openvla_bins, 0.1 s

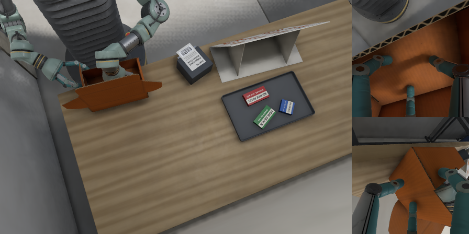R -407 -144 1160, 79 46 40, 60 -48 -64, 77, tips 0 -23 147, 59 34 146, -38 29 146. L -253 -145 1216, -2 27 96, 93 -35 12, 83, tips 0 49 146, 43 -23 145, -44 -25 146. Base. Camera 1956, 2 -27 -96

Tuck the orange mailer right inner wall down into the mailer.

128 128 128 128 128 128 108 128 128 128 127 128 128 127 127 128 128 128 128 128 128 128 155 128 128 128 128 128 128 128 128 128 128 128 128
